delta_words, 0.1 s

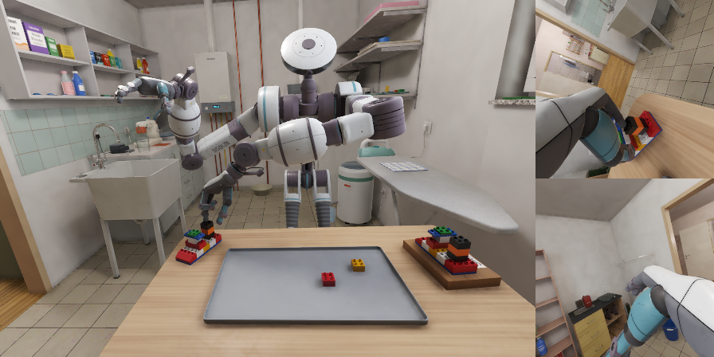R -401 -13 864, 11 54 -84, -85 -39 -36, 119, tips 21 -14 152, 30 130 154, 6 130 155. L -211 378 794, -20 87 -44, 88 -4 -47, 23, tips 21 -28 153, 22 -87 154, 9 -54 93. Camera 482, -1 29 96, 100 5 0

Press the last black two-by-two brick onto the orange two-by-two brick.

R left 1 near 1 tipaway 0t500500500 L right 1 down 1 tipright 2 open 1t500500500i500497501m500500499
